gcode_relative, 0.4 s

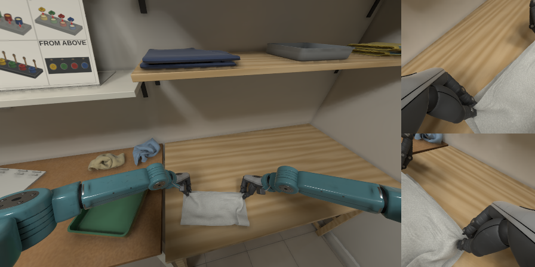R 401 -270 45, -19 30 -93, 98 5 -18, 0, tips 16 41 125, 22 51 126, 4 47 125. L 464 -28 45, -30 -20 -93, -87 47 18, 0, tips 12 -42 124, 21 -47 125, 3 -48 127. Base. Head -12 38. Camera 147 -18 632, 77 -16 -62, -21 -98 0

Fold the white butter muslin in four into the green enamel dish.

T1 G91 G1 X7.0 Y-1.3 Z-14.5 A0.1 B0.8 C-0.6 S0.6
T2 G91 G1 X6.3 Y-1.4 Z-14.1 A0.4 B1.1 C-0.9 S0.0
